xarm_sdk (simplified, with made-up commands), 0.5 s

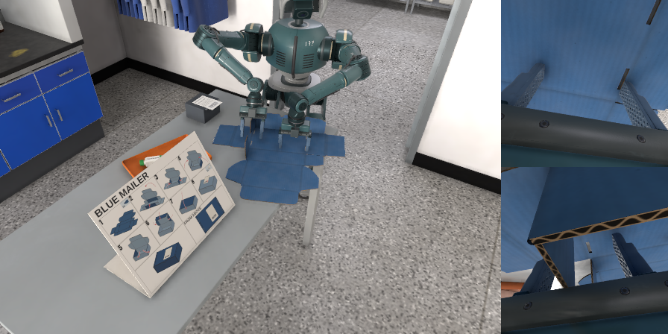R 518 -127 24, 49 1 -87, -3 100 0, 70. L 551 58 15, 1 0 -100, -2 100 0, 100. Base. Camera 1785 123 964, -74 -15 -66, -20 98 0
right.set_servo_cartesian([517.7, -127.5, 23.8, -180.0, 29.2, -178.2])
right.set_gripper_position(543)
left.set_servo_cartesian([551.5, 57.6, 14.8, 180.0, 0.6, -178.9])
left.set_gripper_position(769)
base.move(0.0, 0.0, 0.0)

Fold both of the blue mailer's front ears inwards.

right.set_servo_cartesian([519.1, -127.3, 8.2, -179.9, 29.6, -178.1])
left.set_servo_cartesian([548.5, 58.9, -1.2, 179.7, -0.3, -179.4])
left.set_gripper_position(774)
base.move(-0.1, 0.0, 0.0)
